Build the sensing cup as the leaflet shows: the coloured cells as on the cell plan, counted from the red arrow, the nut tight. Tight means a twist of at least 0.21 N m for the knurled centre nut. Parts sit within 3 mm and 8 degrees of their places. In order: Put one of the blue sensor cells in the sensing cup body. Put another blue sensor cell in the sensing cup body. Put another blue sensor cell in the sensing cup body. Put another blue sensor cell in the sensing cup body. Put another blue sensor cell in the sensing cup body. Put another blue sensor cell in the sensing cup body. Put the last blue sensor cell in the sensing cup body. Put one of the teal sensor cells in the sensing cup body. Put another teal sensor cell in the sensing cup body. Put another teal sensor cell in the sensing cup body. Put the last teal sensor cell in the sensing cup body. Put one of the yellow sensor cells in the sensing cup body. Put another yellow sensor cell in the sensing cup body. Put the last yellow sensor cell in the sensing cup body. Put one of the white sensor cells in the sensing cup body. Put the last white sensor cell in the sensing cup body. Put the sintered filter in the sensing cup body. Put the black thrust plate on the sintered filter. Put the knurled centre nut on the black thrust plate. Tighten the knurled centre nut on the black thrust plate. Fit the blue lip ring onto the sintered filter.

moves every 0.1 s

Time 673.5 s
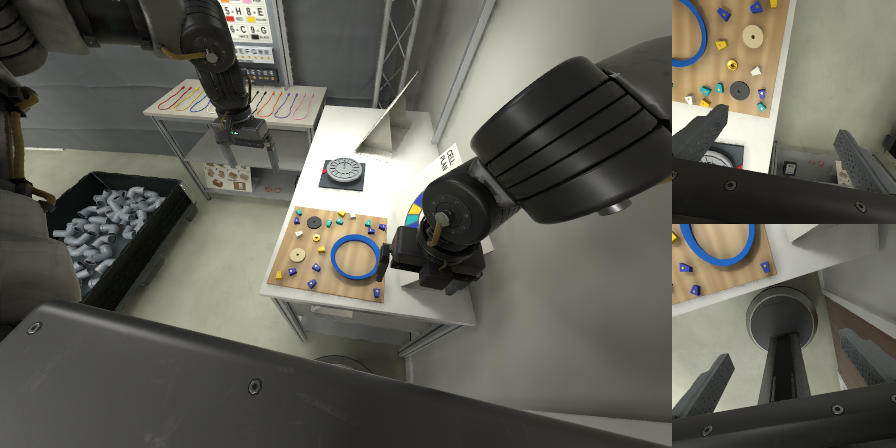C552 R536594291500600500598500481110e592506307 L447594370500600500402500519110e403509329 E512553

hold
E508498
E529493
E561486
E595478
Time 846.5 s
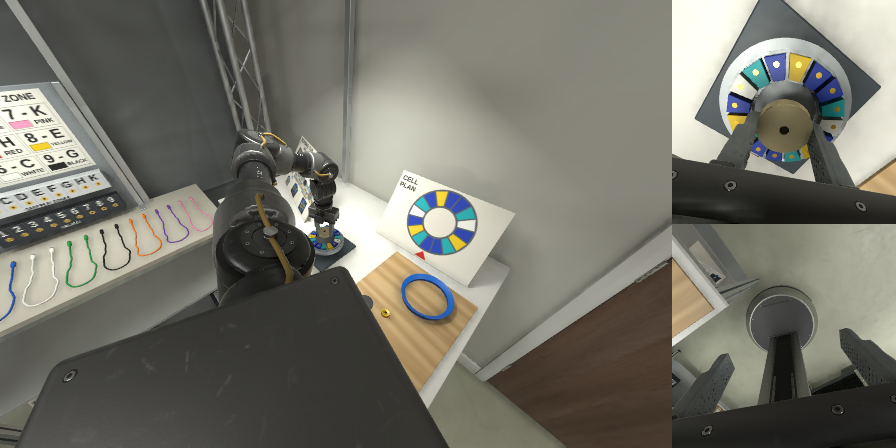C541 R569597235500600500540500408110e614509197 L488656418499600500592501461049e451556381 E567541

L500503500
L500503499
L500502499
L500502499
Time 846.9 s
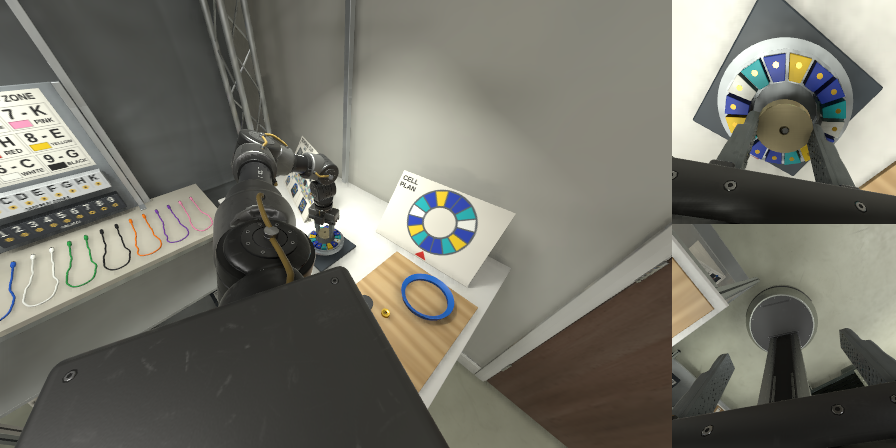C541 R569597235500600500540500408110e614509197 L488657418499600500592501461049e451556381 E567541

L500502500
L500503500
L500503500500500499500
L500503500
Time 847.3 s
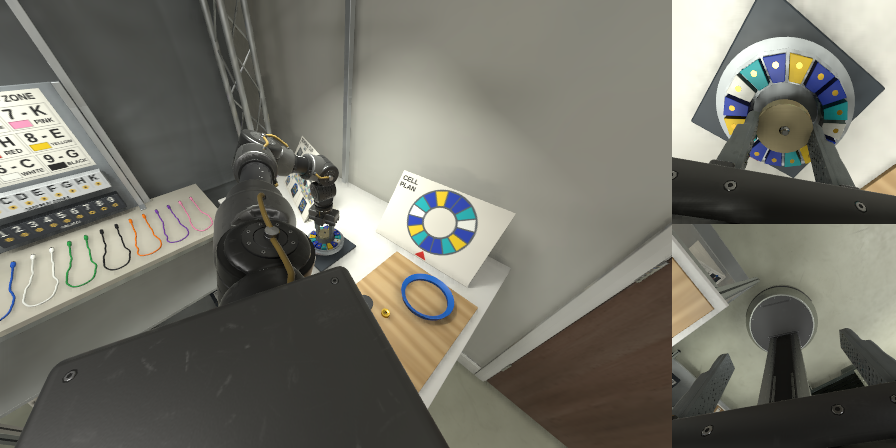C541 R569597235500600500540500408110e614509197 L488659418499600500592501460049e452556381 E567541

L500502500
L500502500
L500502500
L500502500
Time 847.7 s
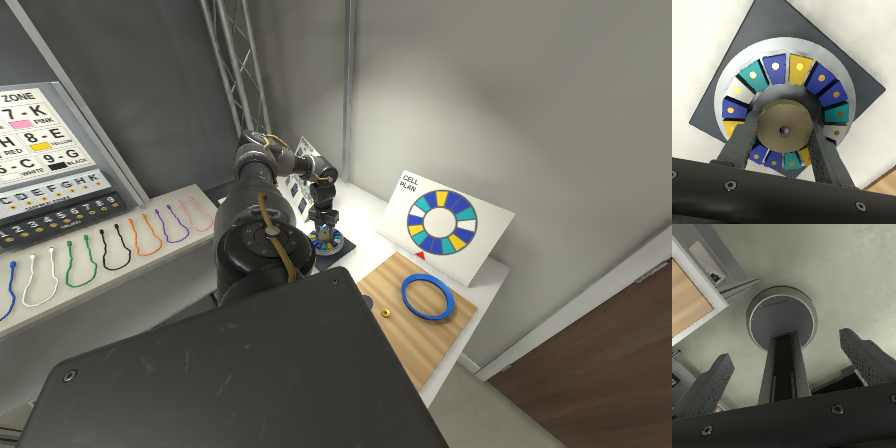C541 R569597235500600500540500408110e614509197 L488660418500600500592500461049e452557382 E567541

L500502499
L500503499
L500503499
L500502500
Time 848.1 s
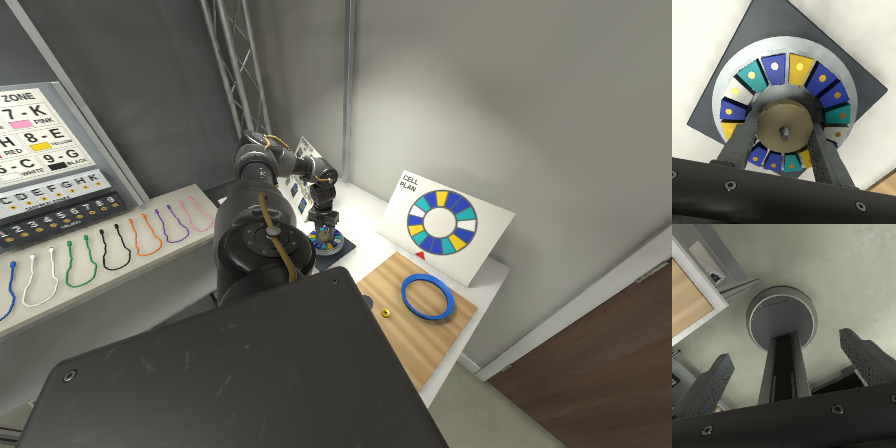C541 R569597235500600500540500408110e614509197 L488661418500600500592500460049e452557382 E567541

L500502500
L500502500
L500503500
L500502500
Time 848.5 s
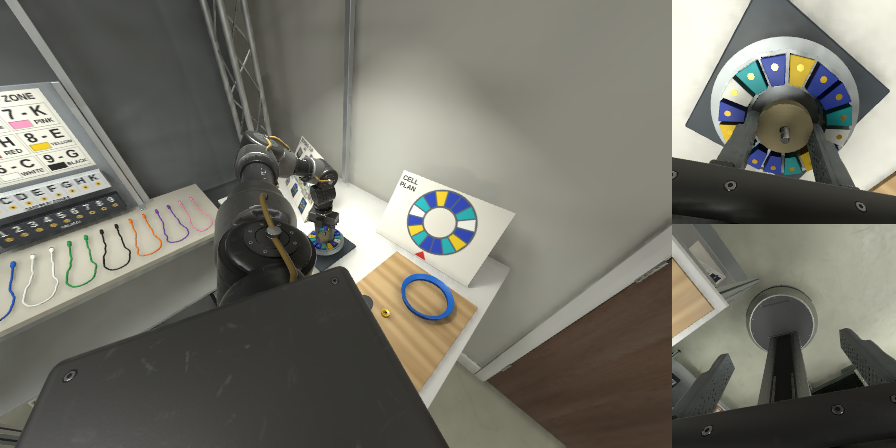C541 R569597235500600500540500408110e614509197 L488662418500600500592500461049e453557382 E567541

L500502500
L500502499
L500503499
L500503499
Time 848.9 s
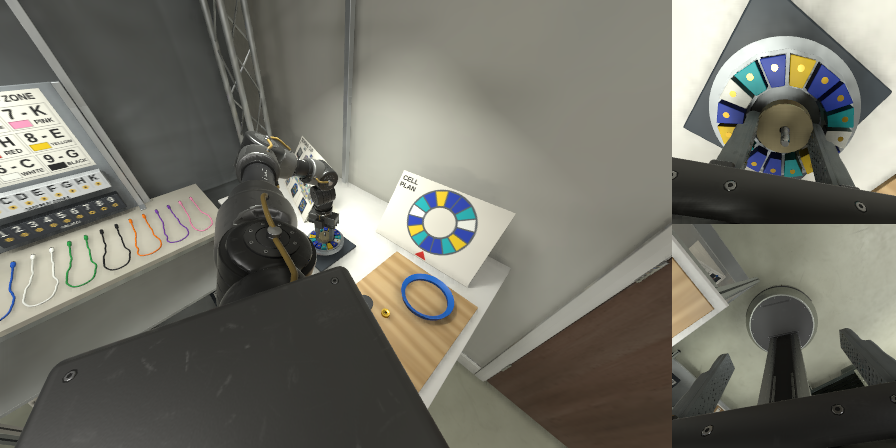C541 R569597235500600500540500408110e614509197 L488663418500600500592500461049e453558382 E567541

L500503500
L499502500
L500502500
L500502500
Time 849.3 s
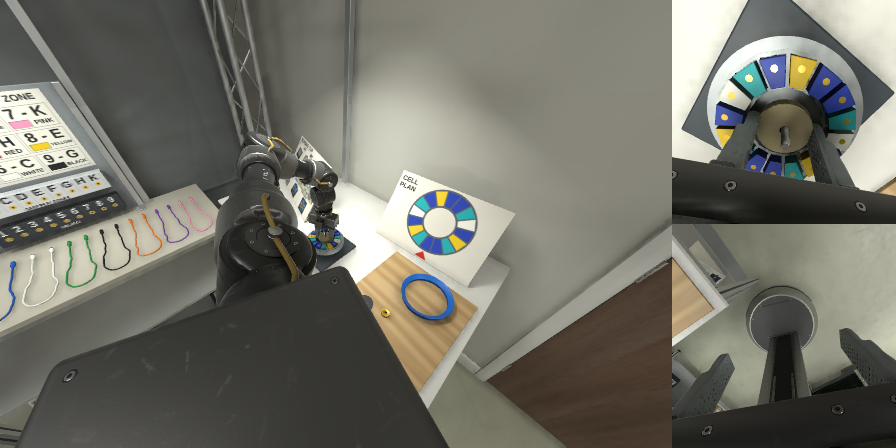C541 R569597235500600500540500408110e614509197 L488664418500600500592500461049e453558382 E567541

L500503500
L500503500
hold
L500504500499500500500
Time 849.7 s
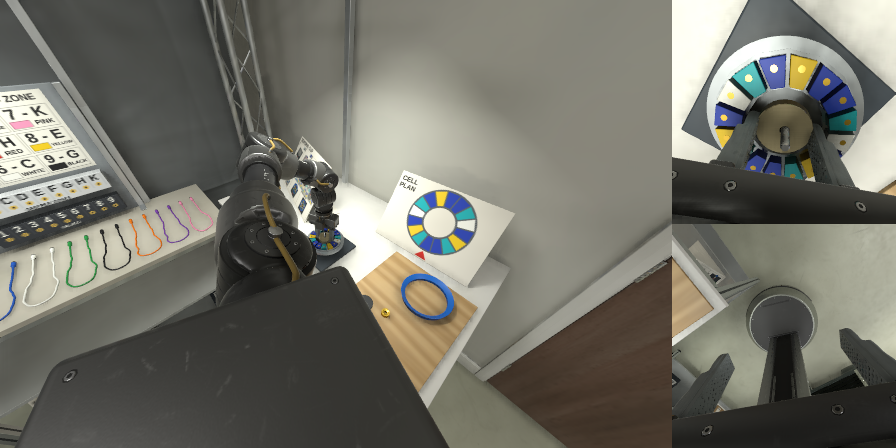C541 R569597235500600500540500408110e614510198 L488664419499600501592501461049e454558383 E567541

hold
L499503500500500501500
hold
L499502500500500501500
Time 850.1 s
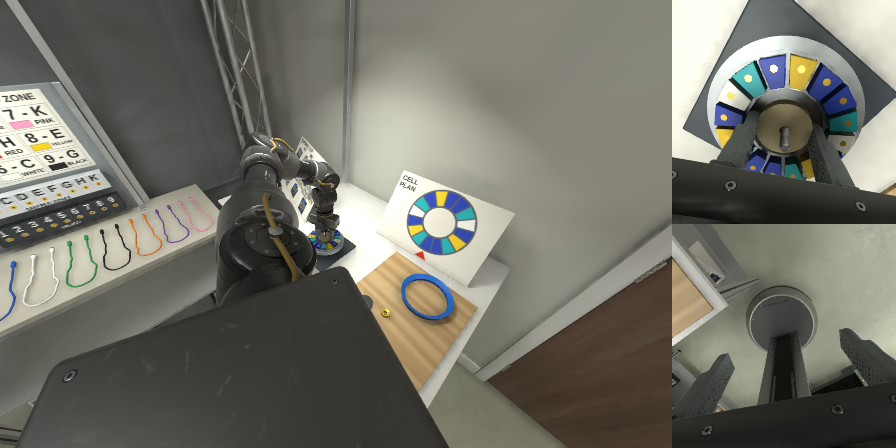C541 R569597235500600500540500408110e614510197 L488664418498600501592502460049e455558383 E567541

L499502500500500501500
L500500500500500500500
hold
hold
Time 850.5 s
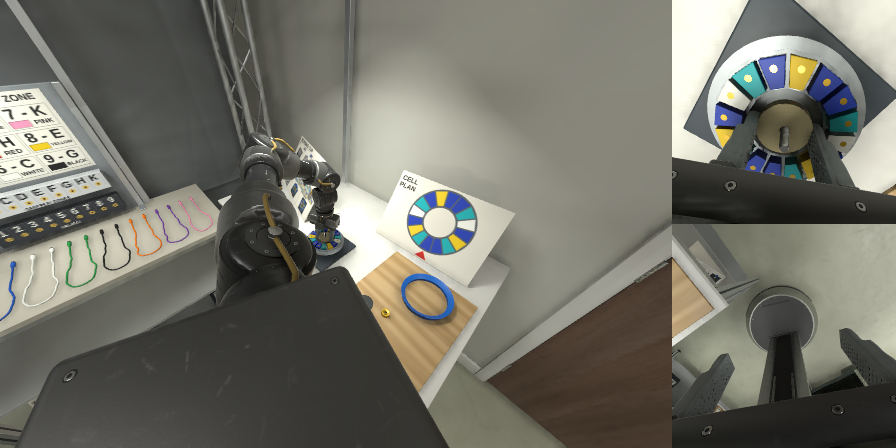C541 R569597235500600500540500408110e614509197 L488664418497600501592503460049e455558382 E567541

hold
hold
L499500500500500500510
L499500500500500500507
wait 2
